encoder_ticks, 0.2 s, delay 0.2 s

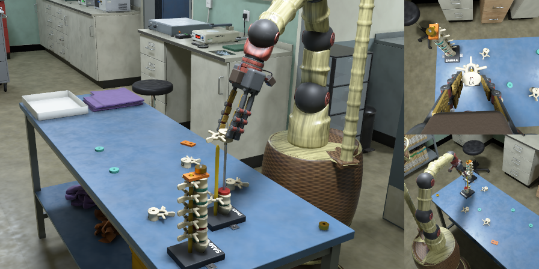R joints -45 -2 25 88 -14 51 37, 501 400 287, 36 10 -93, 27 -96 1, 48. Torso joints 110. Base. Camera 923 1625 749, -25 -90 -35, -96 26 2
1535,2030,2327,3046,1888,2624,2465,48,110,0,0,2048

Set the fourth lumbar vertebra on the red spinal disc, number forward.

1535,2038,2367,3077,1869,2549,2492,37,110,0,0,2048
